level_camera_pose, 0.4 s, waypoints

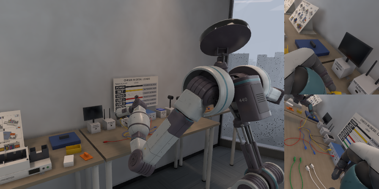R 568 334 1671, -17 98 6, -98 -17 6, 9, tips 24 37 133, 26 79 135, 9 54 93. L -169 454 1408, -16 66 73, 97 -3 24, 0, tips 22 -42 153, 24 -69 155, 9 -55 78. Base. Camera 1425, 0 18 98, 100 0 0
R642584668483598506402483506009t500500500i500500500m500500500 L458614602484566573597497524000t500500500i500500500m500500500 B500500500

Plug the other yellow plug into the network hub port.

Ri501500500 L446626604493567574592476530000t503476491i505524490
